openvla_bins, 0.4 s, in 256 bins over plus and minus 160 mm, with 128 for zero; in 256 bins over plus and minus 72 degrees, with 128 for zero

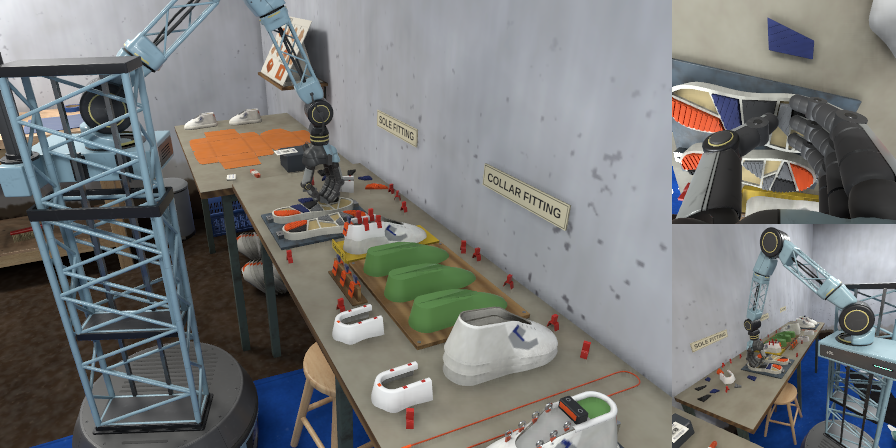R -47 -98 1702, 2 90 44, 86 -24 45, 14, tips 0 -20 176, 30 15 178, 0 18 178, -30 17 178. Base. Camera 717, -3 -90 -44

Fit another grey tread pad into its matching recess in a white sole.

128 129 128 128 128 128 27 128 124 129 128 130 129 128 132 129 128 130 129 128 128 128
